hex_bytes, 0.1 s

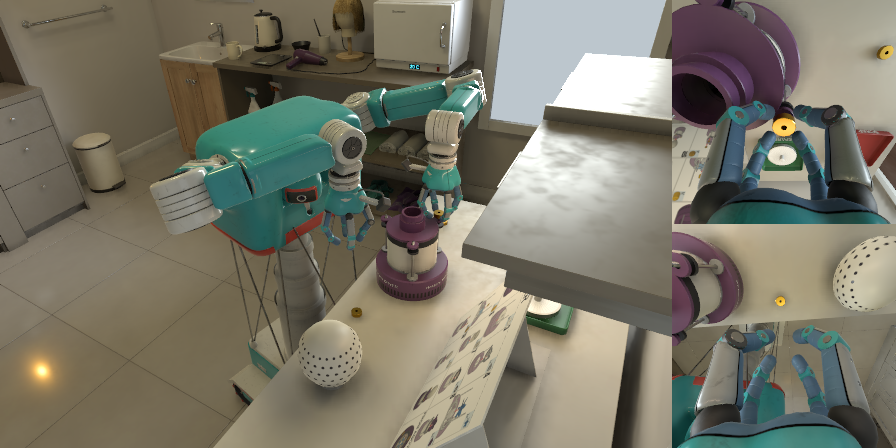R -10 559 797, 0 100 0, -99 0 -15, 31, tips 0 -23 123, 22 0 124, 0 22 123, -22 0 123. L 208 608 954, 0 100 -1, -21 1 98, 32, tips 0 23 123, 23 0 123, 0 -23 123, -22 0 123. Base. Camera 783, -3 55 84, 100 6 0

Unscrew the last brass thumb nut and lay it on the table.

800800800800800800BF9800800800800800800800800800800800800800800800800800800BE3800800800800800800800800800800800800800800800
